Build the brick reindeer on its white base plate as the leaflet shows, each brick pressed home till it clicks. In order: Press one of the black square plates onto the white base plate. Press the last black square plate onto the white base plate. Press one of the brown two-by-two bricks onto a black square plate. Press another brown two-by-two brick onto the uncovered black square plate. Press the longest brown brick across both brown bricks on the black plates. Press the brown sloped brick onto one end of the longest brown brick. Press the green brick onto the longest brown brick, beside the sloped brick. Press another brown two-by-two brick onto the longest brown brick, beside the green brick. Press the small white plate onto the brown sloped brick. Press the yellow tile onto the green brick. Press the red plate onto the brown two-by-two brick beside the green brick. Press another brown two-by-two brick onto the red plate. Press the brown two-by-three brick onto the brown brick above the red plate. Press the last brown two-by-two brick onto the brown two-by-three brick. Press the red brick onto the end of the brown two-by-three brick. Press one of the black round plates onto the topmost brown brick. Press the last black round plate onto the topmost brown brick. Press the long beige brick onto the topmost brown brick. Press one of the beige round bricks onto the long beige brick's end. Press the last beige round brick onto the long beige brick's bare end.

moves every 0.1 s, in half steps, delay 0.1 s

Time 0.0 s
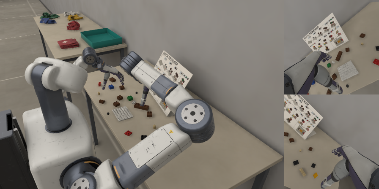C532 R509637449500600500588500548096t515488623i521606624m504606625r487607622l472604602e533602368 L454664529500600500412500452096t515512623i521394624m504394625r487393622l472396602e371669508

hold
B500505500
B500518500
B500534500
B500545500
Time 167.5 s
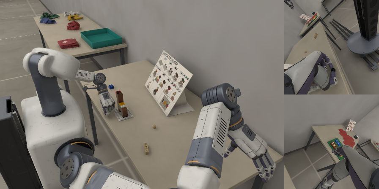C532 R572637362500600500581500441096t515488623i521606624m504606625r487607622l472604602e514614306 L438715530500600500449500586005t518471607i519446609m506456566r490459559l478460554e357637531

L490402443499470498500
L510392467500466500500
L534390498498464501500
L551398526498464501500
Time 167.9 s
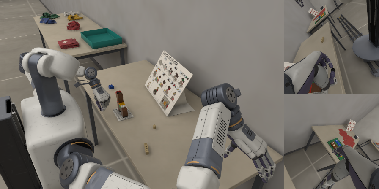C532 R572637362501600500581500441096t515488623i521606624m504606625r487607622l472604602e514613306 L436697518500600501433499574005t517471607i519446609m506456566r490459559l478460553e347625523

L562416551497468499500
L568432568499472498500
L573454581500478500500
L573478586500484500500
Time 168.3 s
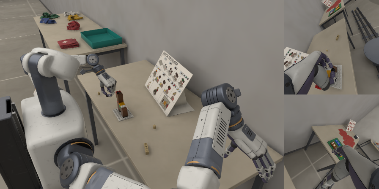C532 R572637362500600500581500441096t515488623i521606624m504606625r487607622l472604602e514613306 L448678527500600500417500556005t517471607i519446609m506456566r490459559l478460553e350628526

L565508578
L550530563
L530538539
L515534520
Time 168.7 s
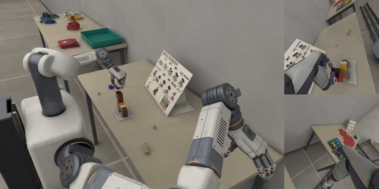C532 R572637362500600500581500441096t515488623i521606624m504606625r487607622l472604602e514613306 L461678543500600499413500550005t517471607i519446609m506456566r490459559l478460553e365642535

L505524507
L501516502
hold
hold
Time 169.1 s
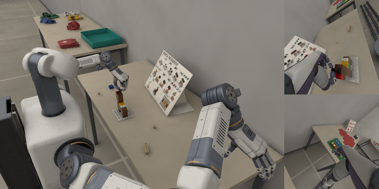C532 R572637362500600500581500441096t515488623i521606624m504606625r487607622l472604602e514613306 L463683546500600500414500550005t517471607i519446609m506456566r490459559l478460553e367644536

hold
L500500500500498500500
hold
hold
hold
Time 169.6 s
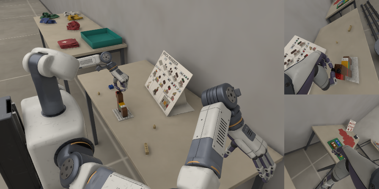C532 R572637362500600500581500441096t515488623i521606624m504606625r487607622l472604602e514613306 L463684546500600500413500550005t517471607i519446609m506456566r490459559l478460553e367644536

L499500498
L500502496
L498504496
hold
L497504499
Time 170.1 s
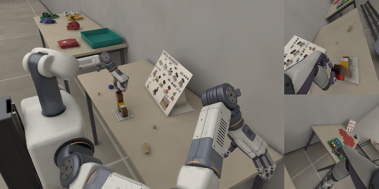C532 R572637362500600500581500441096t515488623i521606624m504606625r487607622l472604602e514613306 L463684545500600500413500550005t517471607i519446609m506456566r490459559l478460553e367644536

L499504498
L500508500
L500514500
L498516501
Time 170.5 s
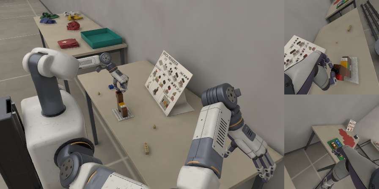C532 R572637362500600500581500441096t515488623i521606624m504606625r487607622l472604602e514613306 L463685545500600500413500550005t517471607i519446609m506456566r490459559l478460553e366644536

L498516501
hold
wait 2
L500506500t500499500i500503499
L500500500t500500501i500501500
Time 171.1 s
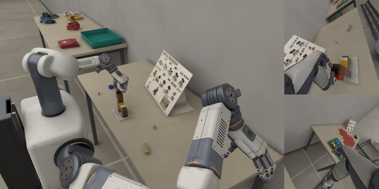C532 R572637362500600500581500441096t515488623i521606624m504606625r487607622l472604602e514613306 L463686545501600500413501549005t517471606i519445608m506456566r490459559l478460553e366644535

L500498500t500502500i500498500
L500494500t500505500i500495500
L500482500t499506499i499487499m500500502r500500502l500500502
L500470500t500501500i499489500m500500505r500502503
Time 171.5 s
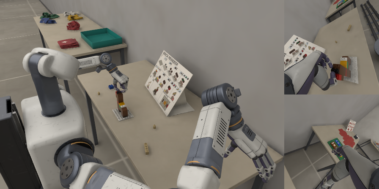C532 R572637362500600500581500441096t515488623i521606624m504606625r487607622l472604602e514613306 L463685545500600500413500550008t517473607i519444608m506456566r490459559l478460553e366644536

L500466500t500497500i498493500m500500506r500502503
L500466500m500500505r500502503l500500502
L500474500m500500503r500500502
L500484500m500500502r500500502
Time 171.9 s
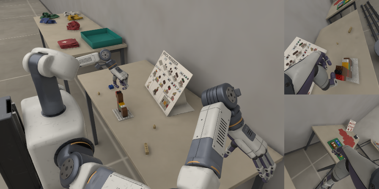C532 R572637362500600500581500441096t515488623i521606624m504606625r487607622l472604602e514613306 L463679545500600500413500550013t517473607i518433608m506456572r490461562l478460555e367644536

Lr500499503l501501503
Lm500500501l501501503
hold
L500500500
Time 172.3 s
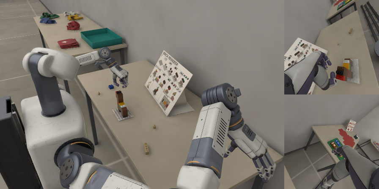C532 R572637362500600500581500441096t515488623i521606624m504606625r487607622l472604602e514613306 L463677545500600500413500550012t517472607i517433608m506457574r490460565l479461558e367644536

hold
Lt501503504i499496506
Lt501513513i498485514
Lt501526517i498471516
Lt498533513i499467509
Lt499528504
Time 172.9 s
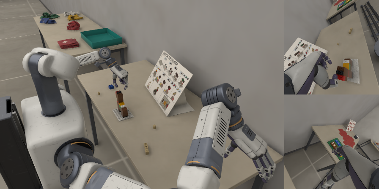C532 R572637362500600500581500441096t515488623i521606624m504606625r487607622l472604602e514613306 L463677545500600500413500550032t518484619i515417622m506457574r490460566l479461559e367644536

Lt498515499
Lt499506498
hold
L502498499t499492501i500505501
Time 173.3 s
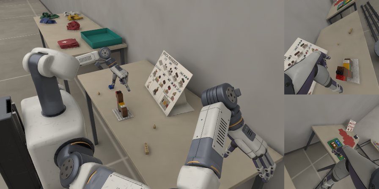C532 R572637362500600500581500441096t515488623i521606624m504606625r487607622l472604602e514613306 L463677545500600500413500550070t516511623i515395624m506457574r490460566l479461559e367644536

L505486491t499490501
L509474476500502500500i500505501
L521482449500512500500i500501499
L533500422500524500500
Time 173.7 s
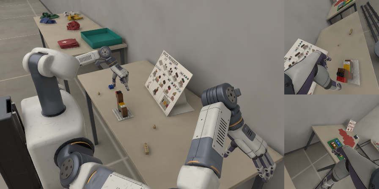C532 R572637362500600500581500441096t515488623i521606624m504606625r487607622l472604602e514613306 L464674543500600500413500550057t515502624i515404627m506457574r490460566l479461559e368644536

L541518405500532500500
L544530397500536500500
L546538392500538500500i500496498
L545540390500538500500i500494498
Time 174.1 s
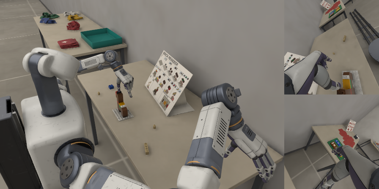C532 R572637362500600500581500441096t515488623i521606624m504606625r487607622l472604602e514613306 L471676525500600500425500567055t515502624i515407627m506457574r490460566l479461559e378651539

L544540393500536500500t500495501i500496499m500500499r500500499
L544542393498536501500t501500500i500496498m500500501r500500501
L545544395498536501500t500501500m500500501e591542493
L545546395500536500500m500500501r500500501
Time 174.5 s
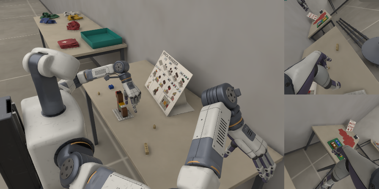C532 R572637362500600500581500441096t515488623i521606624m504606625r487607622l472604602e514613306 L481685502500600500446500584053t515499625i515406627m506457574r490460565l479461559e395662539

L545546395499536498500
L544546393499534498500i500496498
L544546397500532500500i500496498
L542548398500530500500t500497501i500494499m500500499r500500499
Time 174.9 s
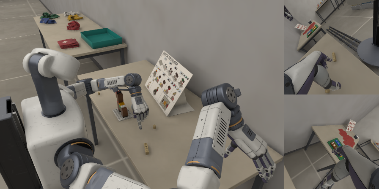C532 R572637362500600500581500441096t515488623i521606624m504606625r487607622l472604602e514614307 L490695480500600500469500595055t515502624i515407627m506457575r490460566l479461559e415671535

L538544409499524498500t500493501i500498500m500500497r500500497l500500498
L530540425499516498500
L520532447m500500497r500500497l500500497
L514528468m500500497r500500497
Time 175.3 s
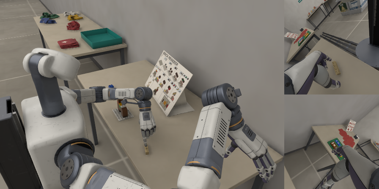C532 R572637362500600500581500441096t515488623i521606624m504606625r487607622l472604602e514614307 L498704461500600500486500599050t515496625i515405627m506457572r490460564l479461558e432678526

L507518486i500501500m500500497r500500497l501499498
L502514495t500507499i500498499m500500504r500500503l500500503
L500506500i500499498
L500504500t500503499i500497499m500500504
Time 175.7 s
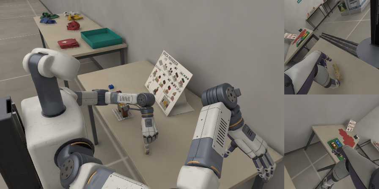C532 R572637362500600500581500441096t515488623i521606624m504606625r487607622l472604602e514614307 L500708456500600500487500599049t515496625i515405627m506457570r491460562l479460556e434680523

Lt500495501i500502501m500500498r499499499l500500499
Lt500501500i499501500m500499500r500500501l500500501
Li500502500m500500501r500500501
Li500499499
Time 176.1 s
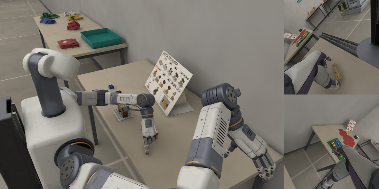C532 R572637362500600500581500441096t515488623i521606624m504606625r487607622l472604602e514614307 L500709456500600500487500599051t515497625i515405626m506457573r490460564l478461558e434681523

L500502500t500497499i500502499
L498514501t500496500
L497526499t500495500i500504500
L497528499t500494500i500505500
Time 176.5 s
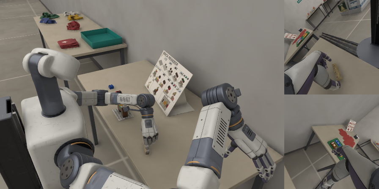C532 R572637362500600500581500441096t515488623i521606624m504606625r487607622l472604602e514614306 L500710456500600500487500599051t515498624i515407625m506457575r490460566l478461560e434681523

L499522498i500506500
L500514500t500495500i500505500
L500508500t500495500i500505500
Li500505500
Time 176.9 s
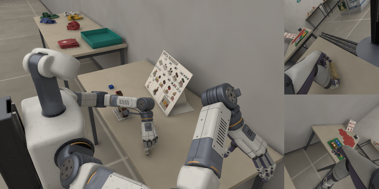C532 R572637362500600500581500441096t515488623i521606624m504606625r487607622l472604602e514614306 L500714456500600500487500599042t515492624i515413625m506457575r490460566l478461560e432683522

Lt500501500i500501500
Lt501493500i501508500m500500499r500500499l501500499
Lt501483499i501517499m500500497r500500497l501500497
Lt502475497i502524497
Lm500500497r500500497
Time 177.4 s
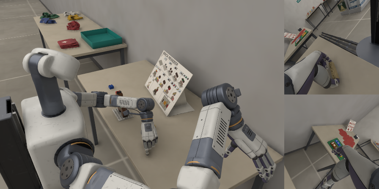C532 R572637362500600500581500441096t515488623i521606624m504606625r487607622l472604602e514614306 L499715456500600500487500599038t515490624i515416625m506457573r490460564l479461558e432683522

Lt501475496i502524496m500500497r500500497l501500497
Lm500500497
Lm500500497r500500497
Lm500500497r500500497l500500498
hold
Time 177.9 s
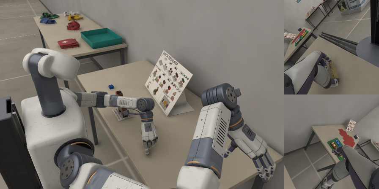C532 R572637362500600500581500441096t515488623i521606624m504606625r487607622l472604602e514614307 L499715456500600500487500599037t515489624i515417625m506457568r491460560l480461555e432683522

L499494503m500500497r499499497l500500498
L496486511500498500500
L488476527500490500500m500500497l500499498
L480468544500480500500
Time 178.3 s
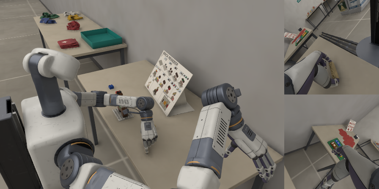C532 R572637362500600500581500441096t515488623i521606624m504606625r487607622l472604602e514614306 L499713458500600500486500599037t514489624i515417625m506456565r490460557l479460553e432683523

L472464560500464500500
L466462572500450500500m500499499r500498499l500499499e415466546
L464462577500442500500
L464460577500442500500
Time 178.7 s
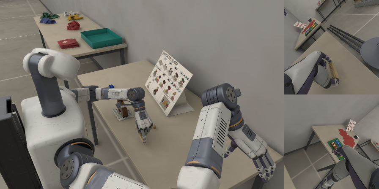C532 R572637362500600500581500441096t515488623i521606624m504606625r487607622l472604602e514614306 L493705471500600500458500591037t514489624i515417625m506456563r490458556l478459551e419678530

L465462574498442501500
L467462574500442500500
L465464574501442502500
L463462575500444500500
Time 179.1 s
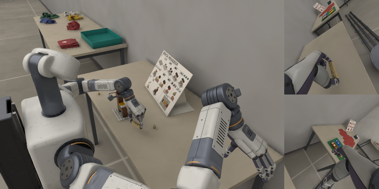C532 R572637362500600500581500441096t515488623i521606624m504606625r487607622l472604602e514614306 L486697486500600500425500566038t514489624i515417625m506456563r490458556l478459551e399669537

L464462577500444500500
L464462577500442500500
L465464579501442502500
L464464577500442500500
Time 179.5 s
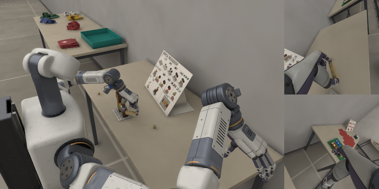C532 R572637362500600500581500441096t515488623i521606624m504606625r487607622l472604602e514614306 L478690502500600500405500530038t514489624i515417625m506456563r490458556l478459551e382658539

L463464580500442500500
L461464581500442500500
L461462585500442500500
L462466587501444502500
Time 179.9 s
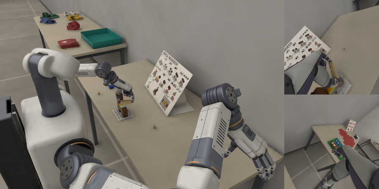C532 R572637362500600500581500441096t515488623i521606624m504606625r487607622l472604602e514614306 L471682519500600500401500489038t514489624i515417625m506456563r490458556l478459551e368646536

L463472584501452502500
L466480576500462500500
L471494559500478500500
L480508539
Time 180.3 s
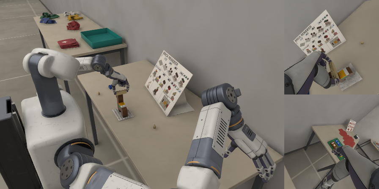C532 R572637362500600500581500441096t515488623i521606624m504606625r487607622l472604602e514614306 L463677536500600500409500458038t514489624i515417625m506456563r490458556l478459551e359636532

L491512519
L497510508
hold
L500504500
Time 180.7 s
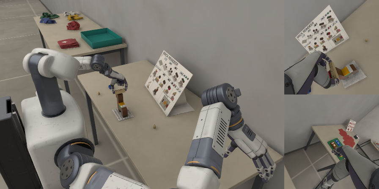C532 R572637362500600500581500441096t515488623i521606624m504606625r487607622l472604602e514614306 L461679539500600500410500457038t514489624i515417625m506456563r490458556l478459551e356633530

hold
hold
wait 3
L501502502
L499504503
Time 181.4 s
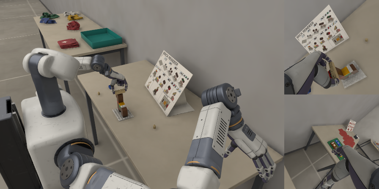C532 R572637362500600500581500441096t515488623i521606624m504606625r487607622l472604602e514614307 L461679539500600500410500457038t514489624i515417625m506456563r490458556l478459551e356633530

L499504503
L499504503t503476497i502524497r500499500
hold
L500504500
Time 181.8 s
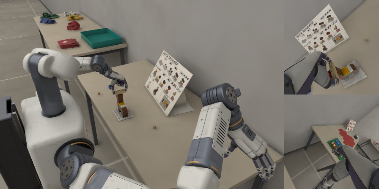C532 R572637362500600500581500441096t515488623i521606624m504606625r487607622l472604602e514614307 L461680540500600500410500457038t515489624i515417625m506456563r490458556l478459551e356633530

L500508500
L498514501
L498518501
L498516501t500476496
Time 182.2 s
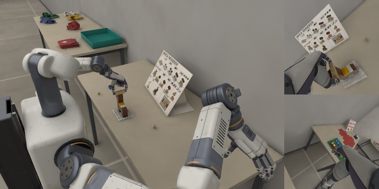C532 R572637362500600500581500441096t515488623i521606624m504606625r487607622l472604602e514614307 L461681540500600500410500457038t516489625i515417625m506456563r490457556l478459551e356633530

L500510500
L499506498
hold
hold
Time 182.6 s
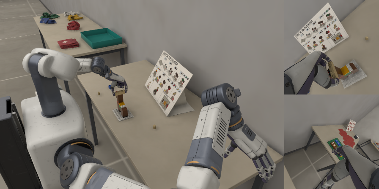C532 R572637362500600500581500441096t515488623i521606624m504606625r487607622l472604602e514614307 L461683540500600500409500457038t515489624i515416625m506456563r490457556l478459551e356632530

hold
L500502500t501488499i501513499
L502498499t500500501i500501500
L502496499t500502500i500498500
L500494500t500504500i500496500
L500484500t500507499i500493500m500501503r500501502l500501501
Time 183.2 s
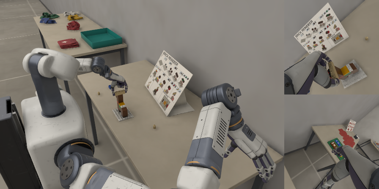C532 R572637362500600500581500441096t515488623i521606624m504606625r487607622l472604602e514614307 L461682540500600500410500457041t515491625i514415625m506456563r490457556l478459551e356633530

L500472500m500500506r500500504l501503503
L500466500t500504500i500498500m500502507r500501504l501502505
L500464500m500500506r500503505
L500474500i501501500m500500505r500503504
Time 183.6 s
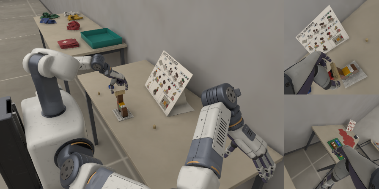C532 R572637362500600500581500441096t515488623i521606624m504606625r487607622l472604602e514614307 L461677540500600500410500457050t515497624i514409625m506456568r490458559l479461554e356633530

L500484500m500499504r500501504l500499503
L500494500t500499500r500499503
Lr500500502l500500503
Lr500500502
